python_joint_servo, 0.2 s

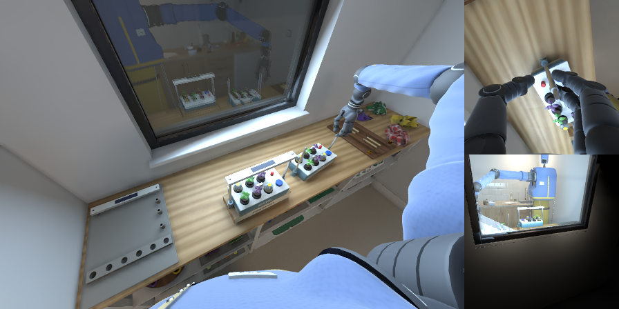R joints 98 57 -128 49 -68 23 -86, 789 -862 214, 0 0 -100, -99 15 0, 30, tips 0 -25 177, 15 28 178, -15 27 178. Torso joints 932. Base. Camera 136 -28 887, 66 -14 -74, -21 -98 -1
arm.servo_j([1.716, 0.992, -2.236, 0.858, -1.192, 0.402, -1.499])
arm.gripper.move(0.030)
arm.move_thumb(0.000, -0.025, 0.177)
arm.move_index(0.015, 0.028, 0.178)
arm.move_middle(-0.015, 0.027, 0.178)
torso.move(0.932)
base.move(0.000, 0.000, 0.000)

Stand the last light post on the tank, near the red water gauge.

arm.gripper.move(0.028)
arm.move_thumb(0.000, -0.025, 0.176)
arm.move_index(0.015, 0.025, 0.178)
arm.move_middle(-0.015, 0.025, 0.178)
